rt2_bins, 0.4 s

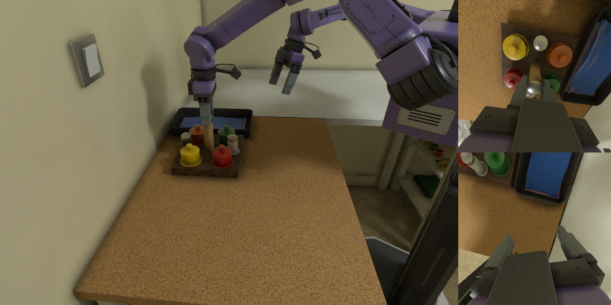R 495 59 163, 17 26 -95, 84 -55 0, 92. L 558 367 144, 0 0 -100, 53 -85 0, 31. Base. Camera 8 932 532, 54 -64 -55, -78 -63 -3

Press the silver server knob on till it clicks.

0 128 128 128 128 128 128 6 128 128 130 128 128 128 179 128 128 128
